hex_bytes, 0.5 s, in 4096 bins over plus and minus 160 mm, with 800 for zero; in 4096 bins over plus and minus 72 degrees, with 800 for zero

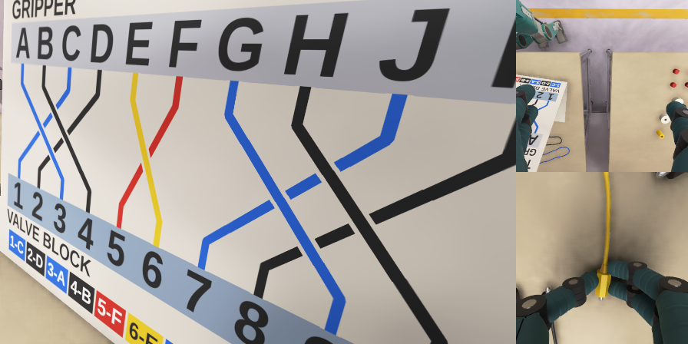R 120 188 268, -3 100 -1, -2 -1 -100, 7, tips 0 -12 143, 12 13 144, -12 13 145. L -449 -167 70, -1 100 -1, -95 -1 30, 126, tips 0 75 145, 12 -74 147, -12 -74 147. Base. Head 0 36. Camera 202, 0 58 81, 100 0 0

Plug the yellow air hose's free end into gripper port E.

9258385078178008E3FFF8007CE82180082480B80083381D800800800800800800000800800800800800800800800800800800800800800
